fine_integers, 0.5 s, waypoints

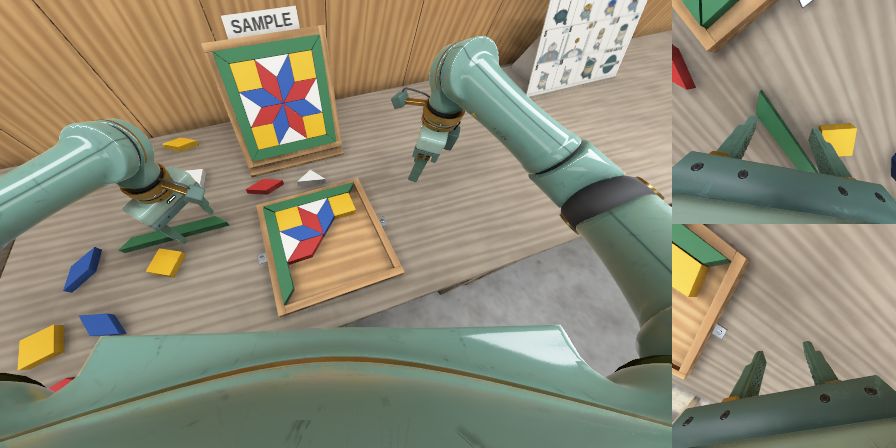R 507 -201 87, 0 2 -100, 92 -40 -1, 52. L 387 306 52, 0 0 -100, -88 47 0, 72. Base. Camera 139 -2 485, 48 -1 -88, -2 -100 0
50651,-20119,8709,-26121,-17193,-99,5235,38669,30645,5168,-16142,26935,31,7223,0,0,0

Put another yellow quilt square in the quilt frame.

50729,-20067,8669,-26124,-17197,-96,5235,38701,30665,5041,-16146,26943,35,7223,2657,-3464,2522
